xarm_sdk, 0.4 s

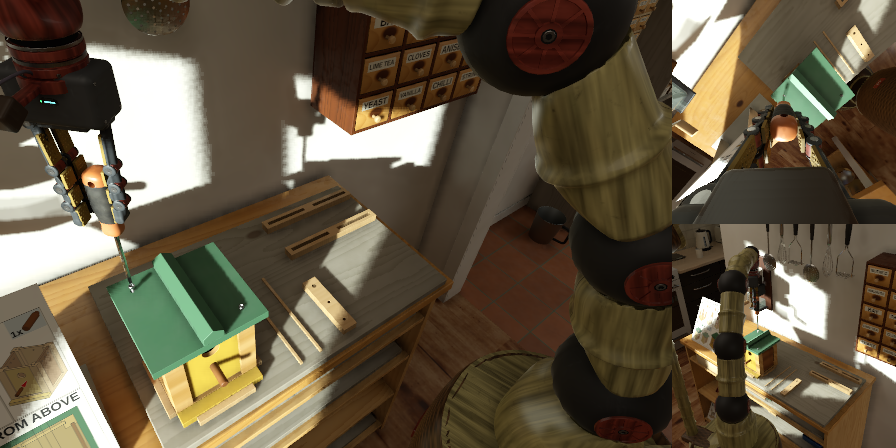R 626 272 367, -1 1 -100, -83 -56 0, 30. Base. Camera 169 435 739, 41 -62 -67, -78 -62 10
arm.set_servo_cartesian([626.5, 271.7, 367.2, -180.0, 0.7, -55.8])
arm.set_gripper_position(195)
base.move(0.0, 0.0, 0.0)

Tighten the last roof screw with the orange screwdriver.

arm.set_servo_cartesian([625.3, 268.2, 367.8, -180.0, 0.7, -5.2])
arm.set_gripper_position(0)
base.move(0.0, 0.1, 0.0)
